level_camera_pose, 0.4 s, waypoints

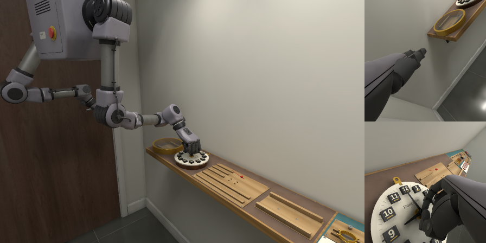R 45 424 904, 0 100 0, 83 0 -56, 0, tips 16 39 107, 21 52 108, 5 43 72, -11 40 64, -27 38 57. L -481 358 1184, 0 100 0, -95 1 -32, 29, tips 56 -104 75, 30 -143 96, 5 -153 102, -20 -145 97, -44 -123 85. Base. Camera 466, 0 28 96, 100 0 0
R511606476500600500583500444000t500500500i500500500m500500500r500500500l500500500 L380589546500600500405501468029t500500500i500500500m500500500r500500500l500500500 B500500500

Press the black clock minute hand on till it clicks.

Rt499498502i500503502m500500502r500500502l500500502 L380589546500600500405500468029
